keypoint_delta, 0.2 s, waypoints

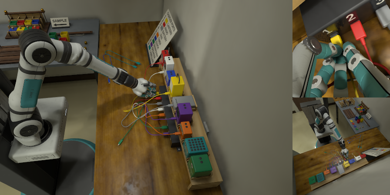R 47 880 738, 69 71 16, -69 71 -16, 0, tips 0 -13 143, 14 -1 153, 7 4 150, -3 2 149, -12 -2 152. Base. Camera 906, 1 78 63, 100 -1 0

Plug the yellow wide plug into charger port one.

R506498500505495502494506499i473506486m487488490r510488492l527507486 B500500500
